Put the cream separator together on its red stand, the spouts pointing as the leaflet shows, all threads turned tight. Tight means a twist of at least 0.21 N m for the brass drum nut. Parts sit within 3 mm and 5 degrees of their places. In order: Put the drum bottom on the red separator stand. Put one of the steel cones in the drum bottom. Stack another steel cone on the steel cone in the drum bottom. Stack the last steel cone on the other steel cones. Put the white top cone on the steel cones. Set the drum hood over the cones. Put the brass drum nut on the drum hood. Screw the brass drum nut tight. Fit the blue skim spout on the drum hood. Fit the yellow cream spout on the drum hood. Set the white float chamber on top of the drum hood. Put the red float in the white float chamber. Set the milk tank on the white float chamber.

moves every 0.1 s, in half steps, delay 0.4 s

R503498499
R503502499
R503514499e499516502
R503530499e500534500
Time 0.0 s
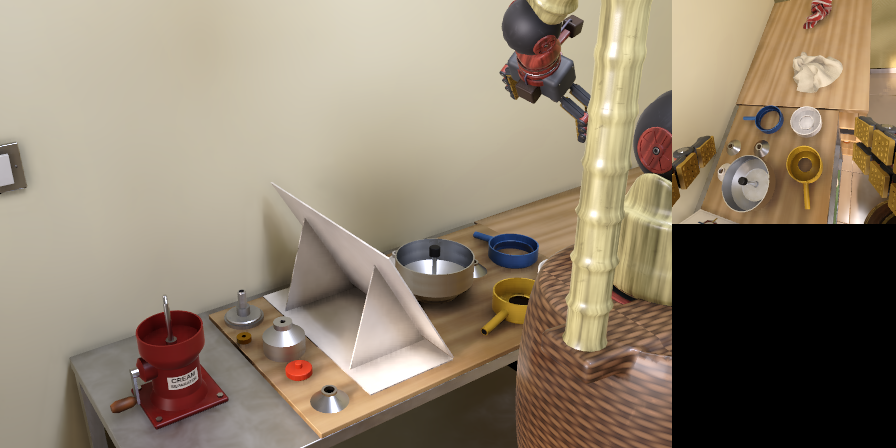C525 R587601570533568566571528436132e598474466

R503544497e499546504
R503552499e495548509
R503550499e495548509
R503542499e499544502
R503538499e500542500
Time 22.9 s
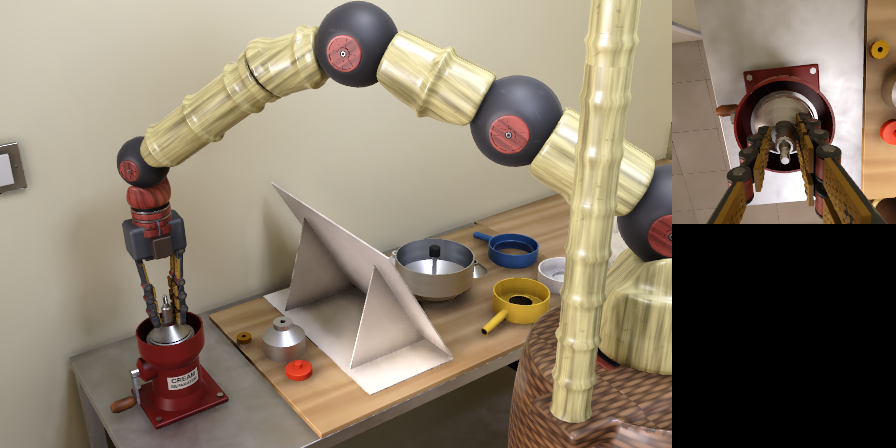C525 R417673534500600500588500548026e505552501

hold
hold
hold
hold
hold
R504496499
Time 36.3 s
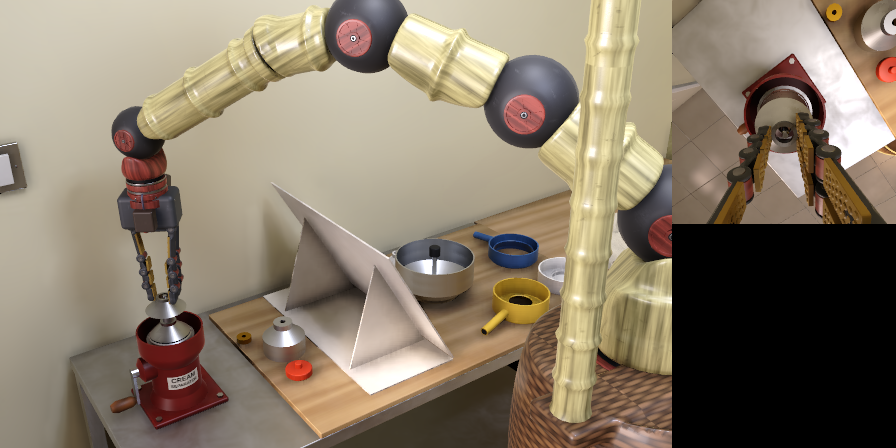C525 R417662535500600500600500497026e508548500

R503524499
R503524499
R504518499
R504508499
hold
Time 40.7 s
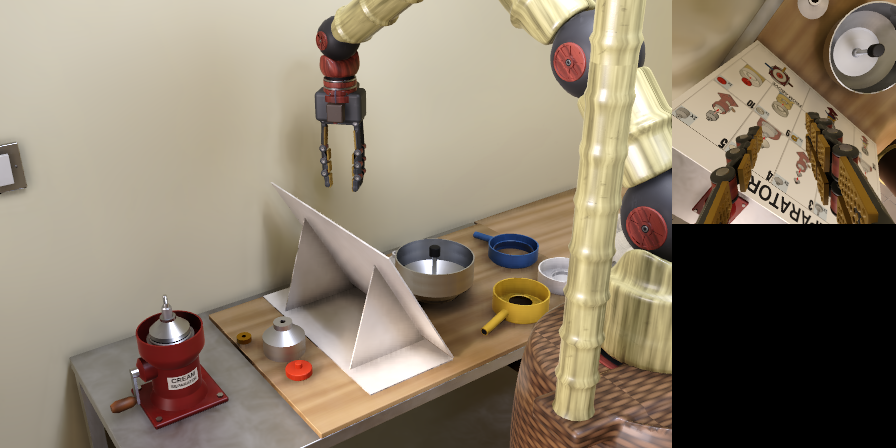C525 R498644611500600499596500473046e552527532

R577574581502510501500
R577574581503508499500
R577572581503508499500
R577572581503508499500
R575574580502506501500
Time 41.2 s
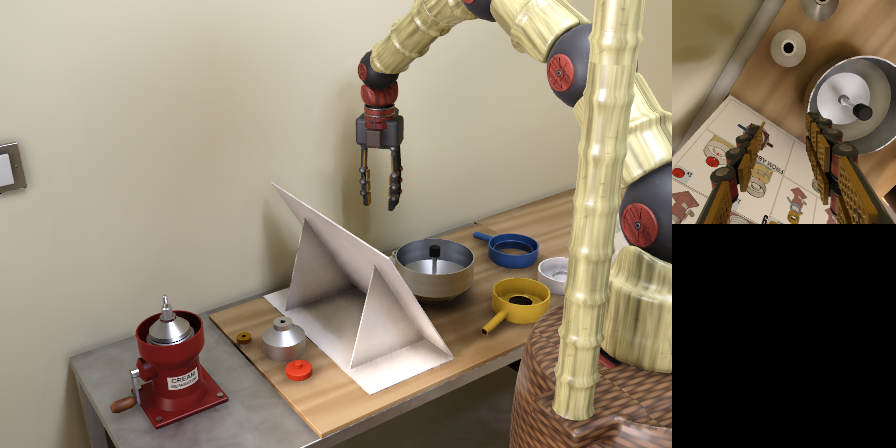C525 R517665632500600499594500465046e558542548

R570570576502506501500
R563564567
R551552554504504499500
R539538540
R518518521
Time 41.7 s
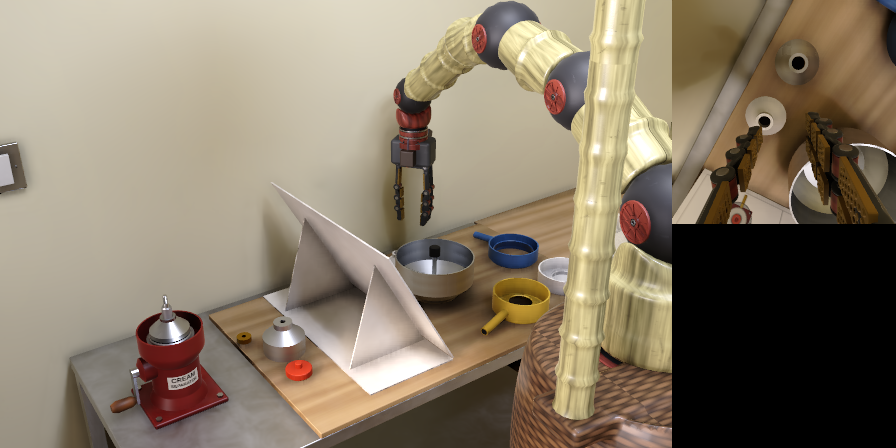C525 R537685654500600498591499459046e566565564

R505504504
R497496497
hold
R499500496
R501520496
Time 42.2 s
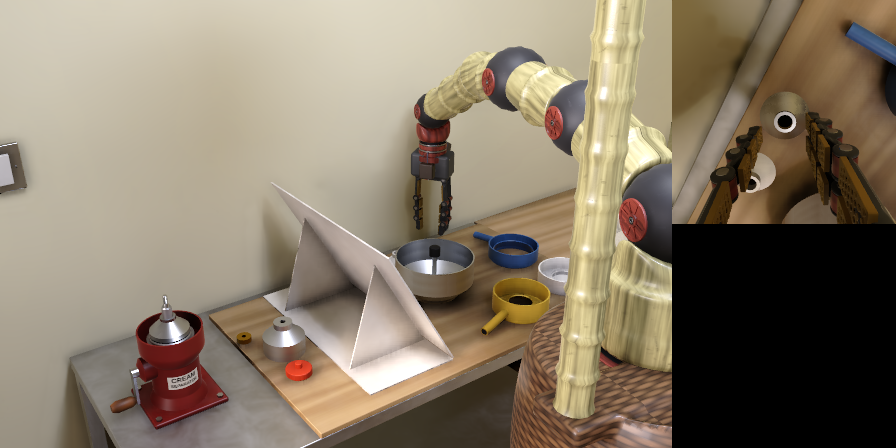C525 R548696666500600499590500457046e573585572

R503538497
R504542495
R503528497
R501514496
R500506494
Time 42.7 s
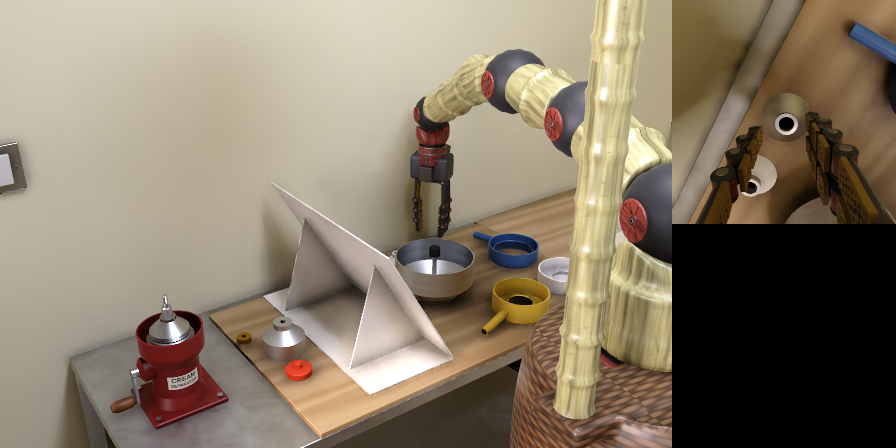C525 R547699666500600500590500457046e572586572

hold
hold
hold
R501496496500500500460
R501496496500502500460
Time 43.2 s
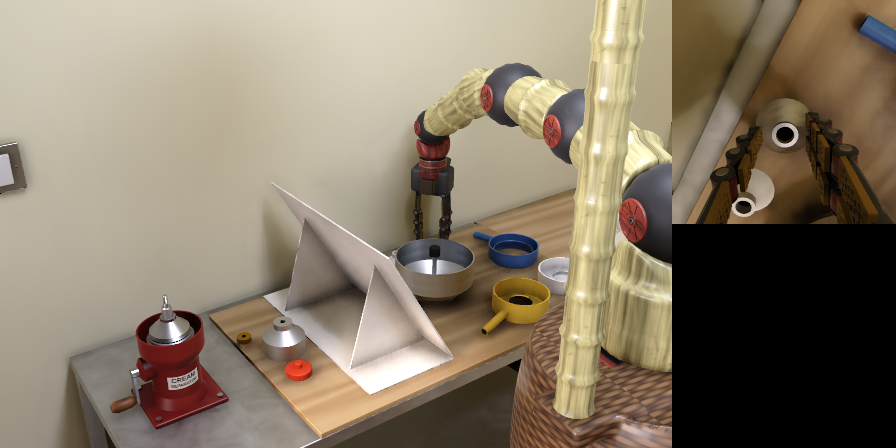C525 R548705666500600500590500457046e572592572

R501496496500502500460
hold
R499496496500500500460
R499494496500500500463
hold
hold
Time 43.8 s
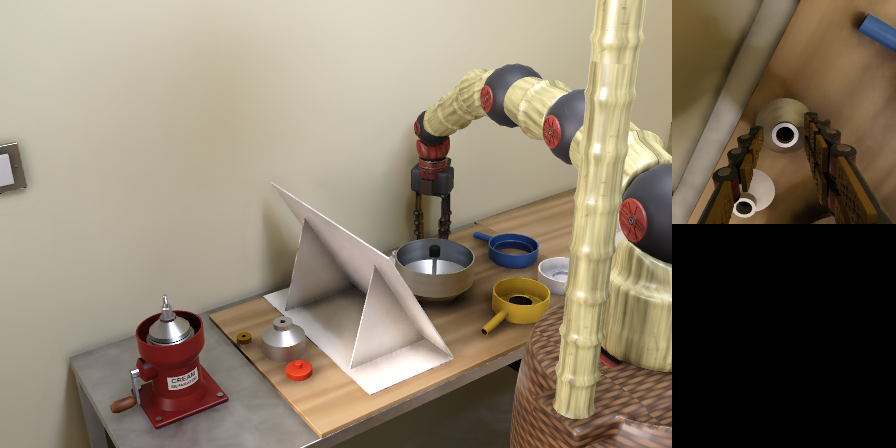C525 R548706666500600500590500456040e572592572

R501496496
Re500516506
hold
Re500514506
Re496514505
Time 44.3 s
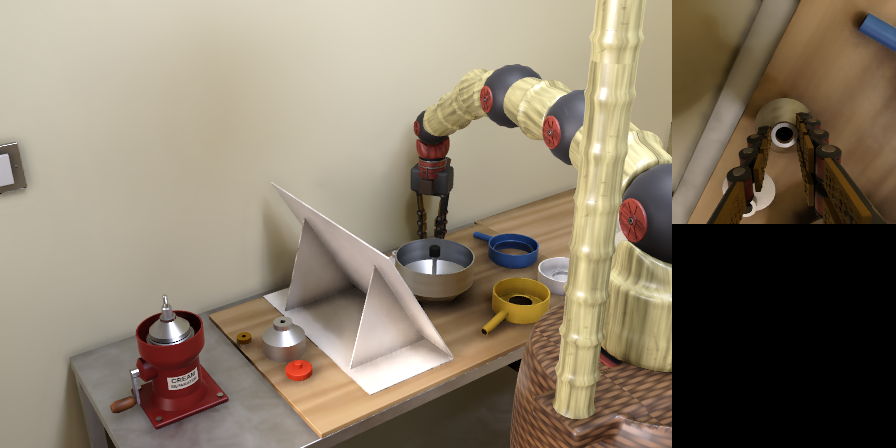C525 R548705666500600500590500456026e572593572

Re496514505
Re496514505
R501480492
R498454489502498501500
R488426474
R472412454500498500500
R455408437500496500500
R442412424498496499500
R434416417498496499500
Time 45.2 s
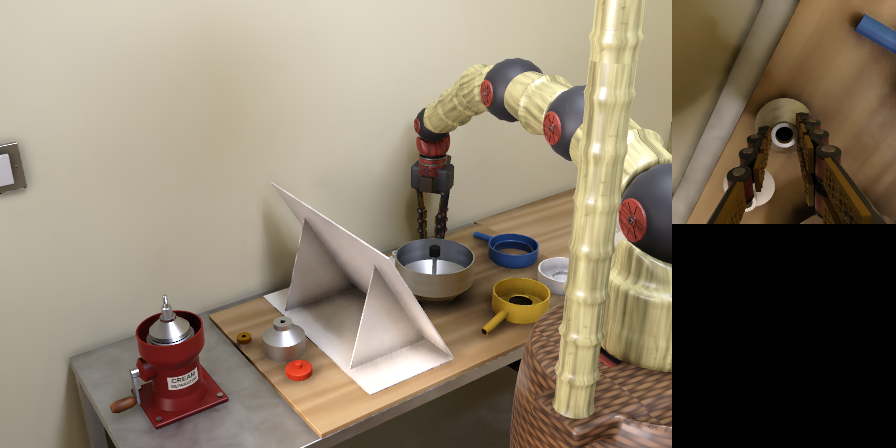C525 R548702665500600500590500456026e572588572

R432418416498496499500
R432418416498496499500
R433418414496496501500
R434416417497494501500
R436414419498494499500
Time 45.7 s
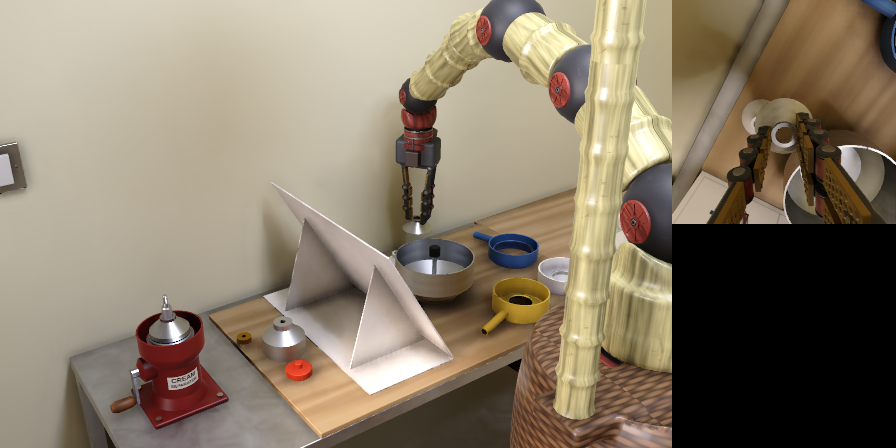C525 R536680649500600502591501459026e567559561

R435414421498496499500
R434414423498496499500
R432414422497494501500
R430418422497494501500
R427424418498496499500
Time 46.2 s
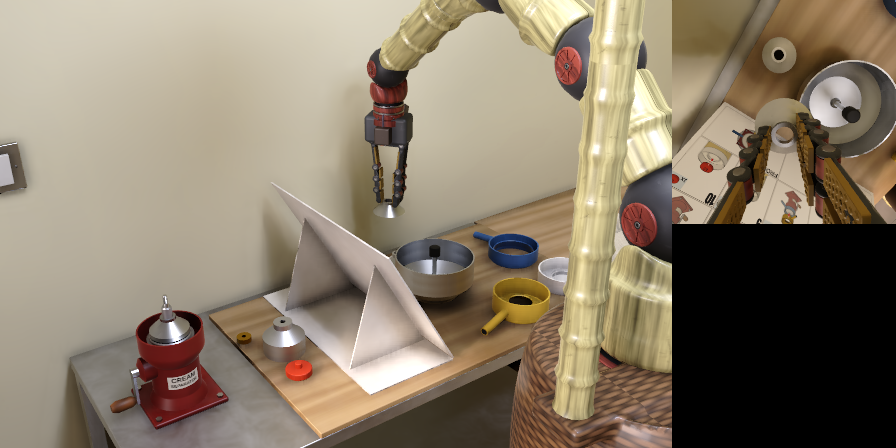C525 R518659628500600502593501463026e560537545

R422434415498494499500
R417448413497494501500
R414466409497494501500
R412482409498494499500
R409496410500494500500
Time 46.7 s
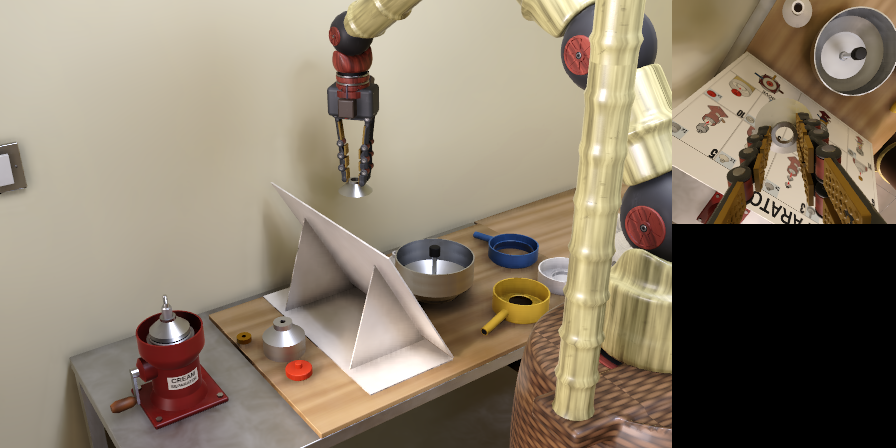C525 R500639607500600501594500467026e555523528

R407508411499494502500
R409520412
R410528414499496502500
R409534416499494502500
R408536418499494502500
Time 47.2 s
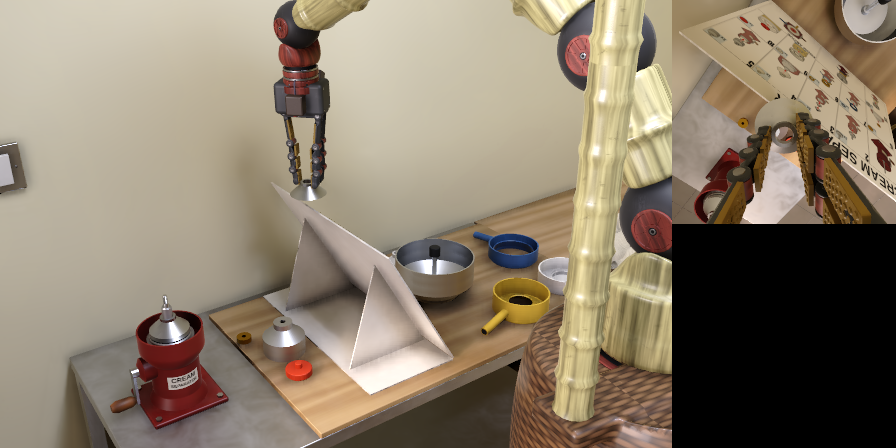C525 R476631584501600501596500472026e546520516

R408536418499496502500
R408534420499496502500
R406532419499496502500
R409530422499496502500
R415528429
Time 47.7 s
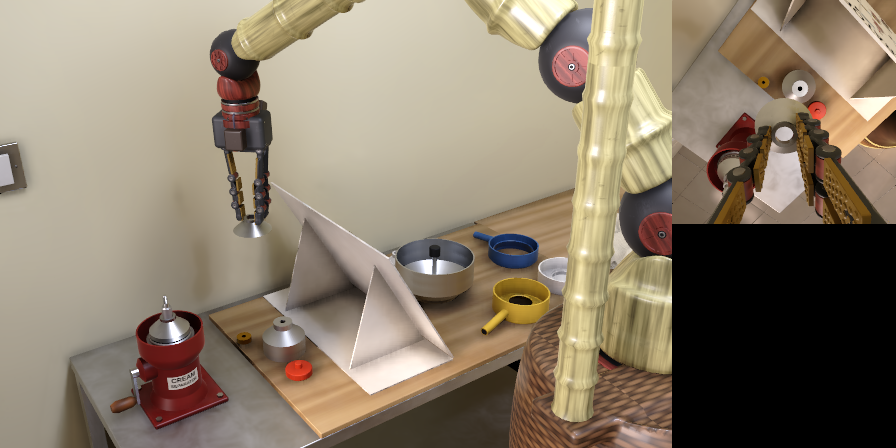C525 R451639561501600501597500477026e532526509

R428524440499498502500
R445520452
R465510468
hold
hold
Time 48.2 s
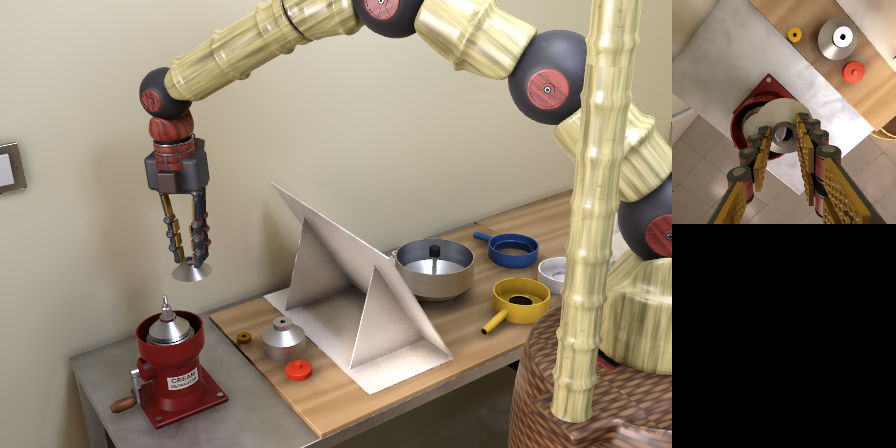C525 R427649541501600500598499480026e516538501

hold
hold
hold
R500518500
R499540502
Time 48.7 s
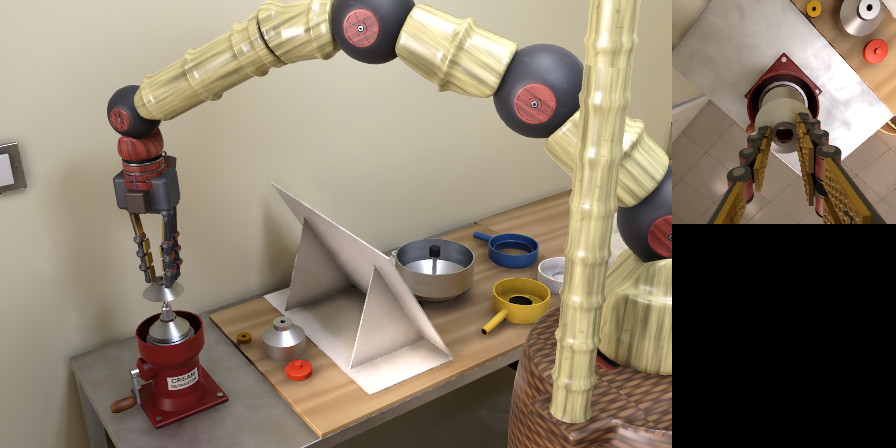C525 R418652534500600500598500480026e511544499

R501550503
R501540503
R504526501
R505518498
R505514498
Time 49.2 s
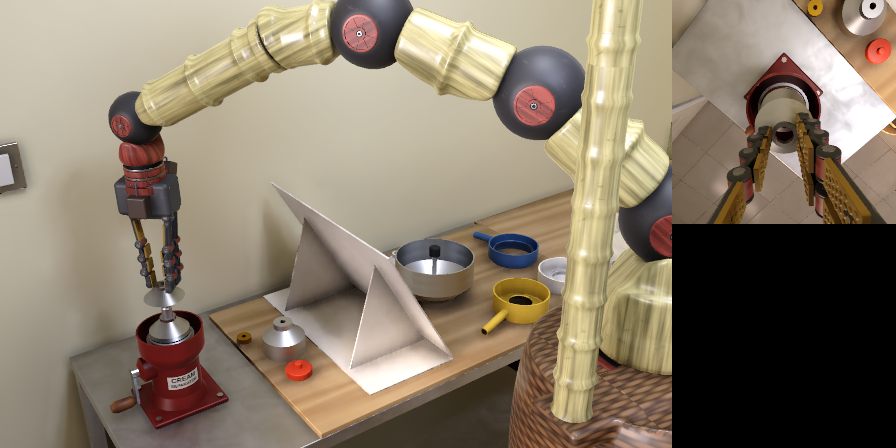C525 R418657534501600500598499480026e509547499

R503518497
R503520499
R503520499
R504512499
hold
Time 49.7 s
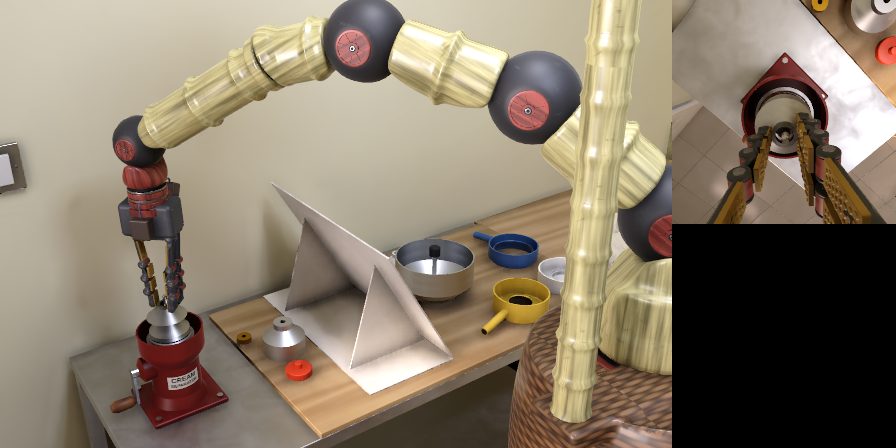C525 R417665535500600500598500480026e508551500

hold
R503500499500500500516
hold
hold
hold
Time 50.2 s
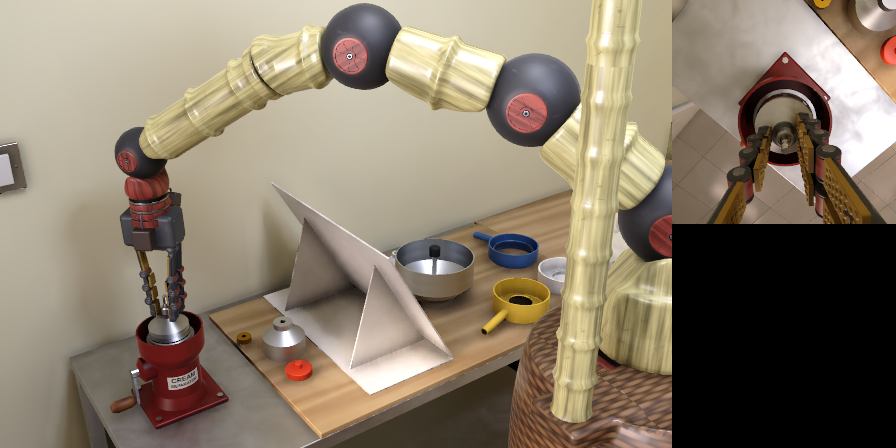C525 R417669535500600500598500480026e507553500

hold
hold
hold
hold
hold
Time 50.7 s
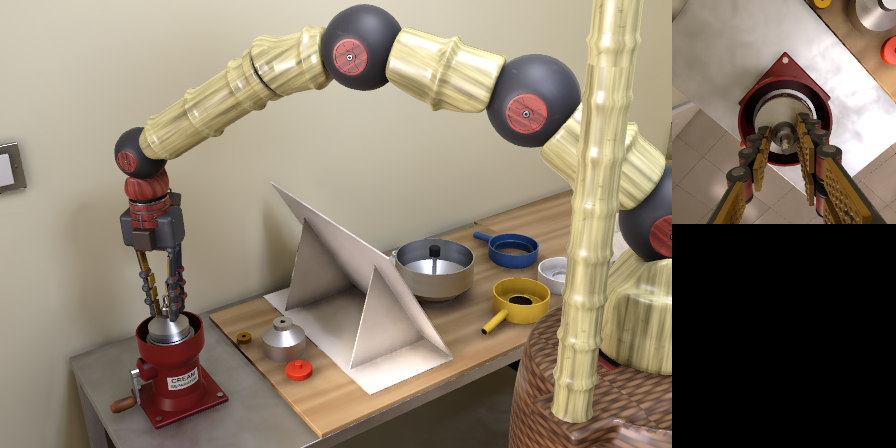C525 R417669535500600500598500480029e506554501

hold
hold
R504462499
R504428499500500500504
R508408503
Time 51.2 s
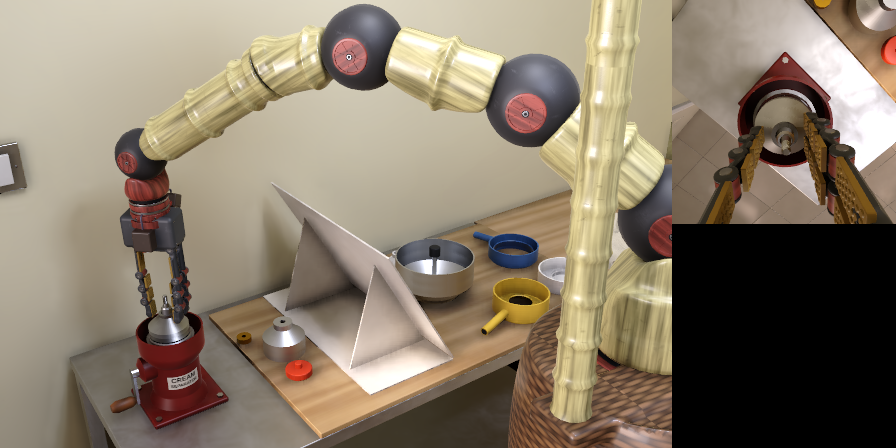C525 R417670535500600500598500480042e507553500

R519420511
R540440536500502500500
R563458561500504500500
R582468580498506499500
R591470588
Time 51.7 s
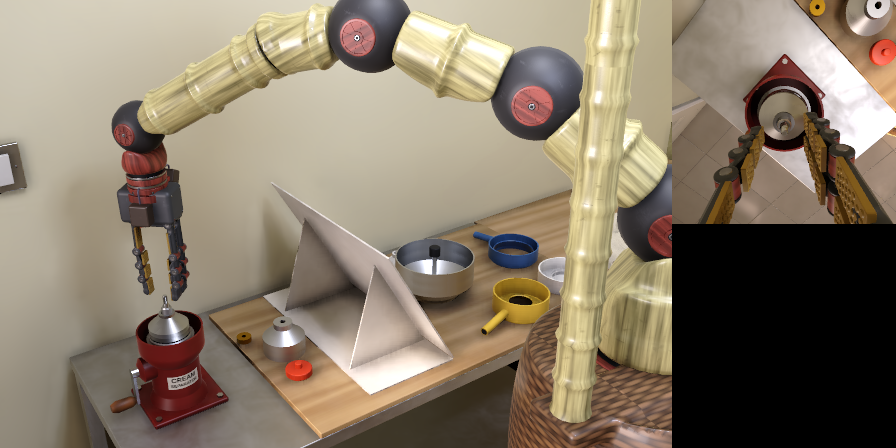C525 R418657535500600500598500480042e509547500

R595472590500506500500
R595472590
R593470589501506498500
R593468589501508498500
R591464590501508498500
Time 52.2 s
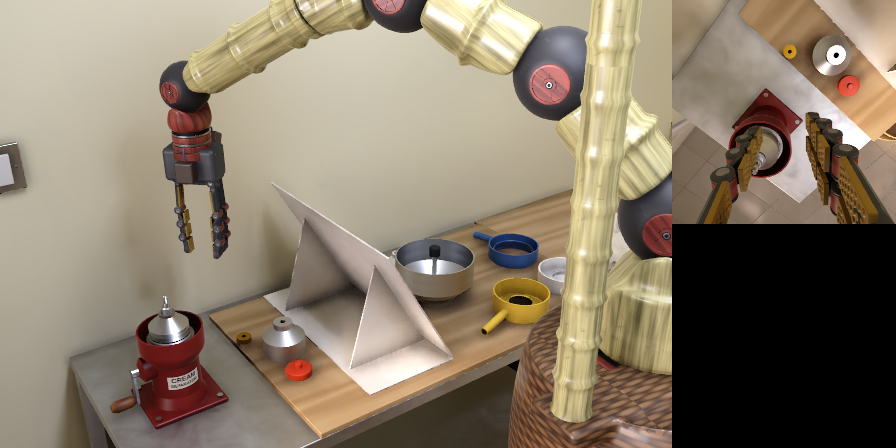C525 R436647554500600499597500477046e521536506

R591460590501508498500
R593464589501506498500
R593470589502506501500
R593488591502508501500
R590508592501510498500
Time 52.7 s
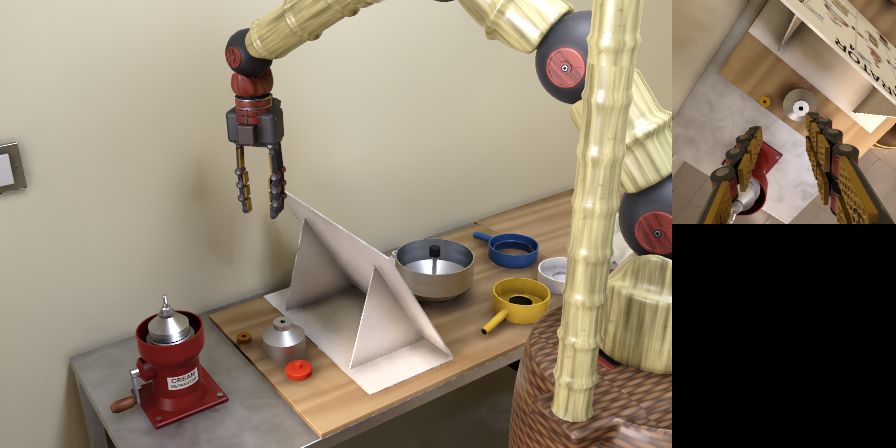C525 R460640578500600499596500471046e535529516

R585538588501508498500
R580558584501508498500
R574574578501508498500
R569580574502506501500
R566586571502506501500
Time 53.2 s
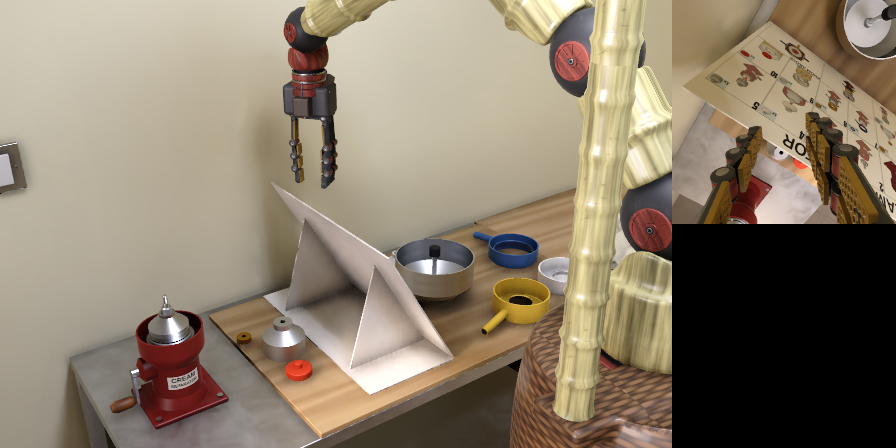C525 R483637602500600499593500464046e546527526

R564588570502506501500
R562592569502506501500
R560592569502506501500
R560592569503506499500
R560590569503506499500
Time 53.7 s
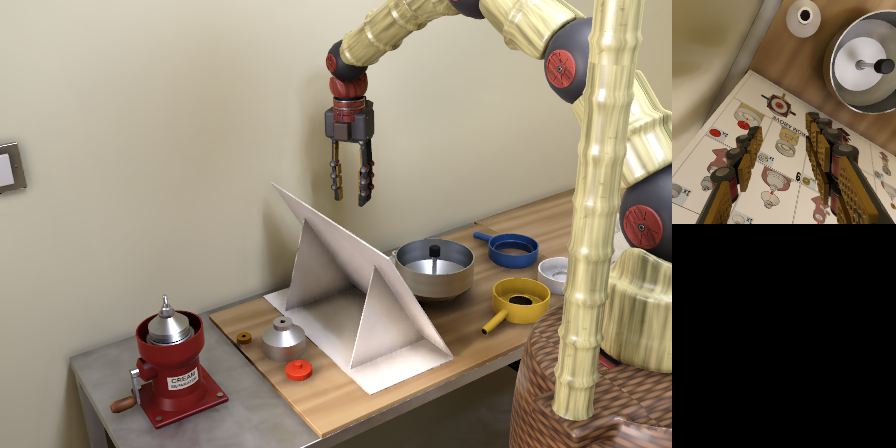C525 R502658623500600499591500458046e551540542

R558584563
R554576558504504501500
R543562545
R533546531
R517522517
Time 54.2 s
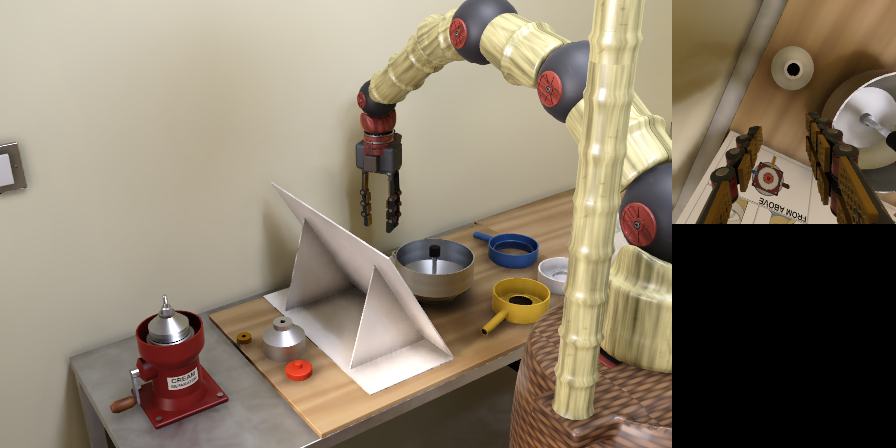C525 R517683642500600499588499453046e556561557

hold
hold
R499496496
R501498496500502500500
hold
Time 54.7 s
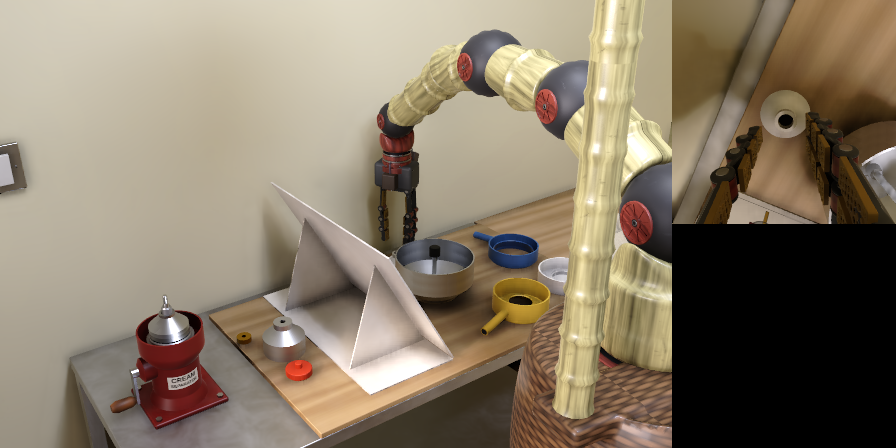C525 R526696652500600500588500452046e561576565

R503510499
R507530498
R508544496
R505536498
R501522498
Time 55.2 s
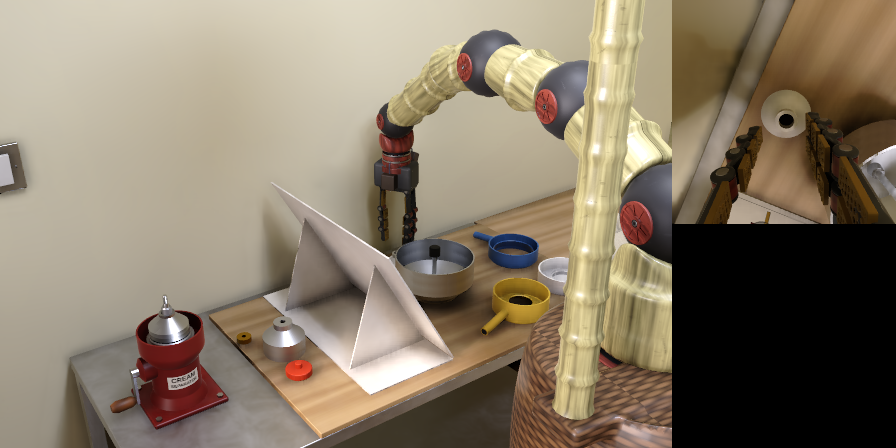C525 R526696651500600500587500451046e561576565

R501510498
hold
hold
R503496497500500500460
R503498497500500500460
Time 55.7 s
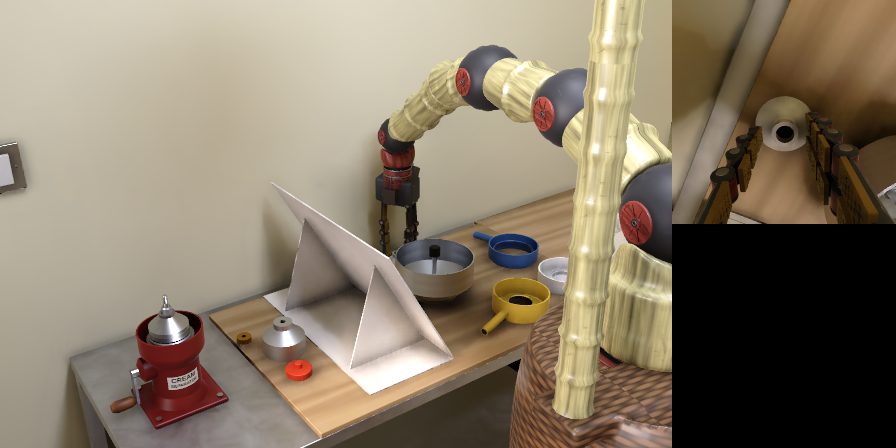C525 R526705652500600500587500452046e560583566

R501498498500500500460
R501496498
hold
R503496497500500500460
R503496497500500500464
hold
